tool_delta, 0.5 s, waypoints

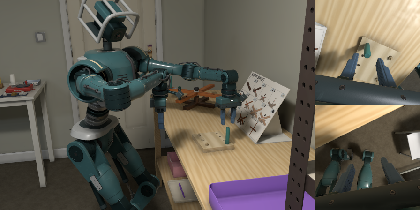R 1 487 1258, 0 100 1, -3 1 -100, 58. L 308 524 1355, 0 100 -1, -93 0 -37, 40. Base. Camera 659, -1 31 95, 100 3 0

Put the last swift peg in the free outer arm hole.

R500500500 L500499550500500500500 B500500500
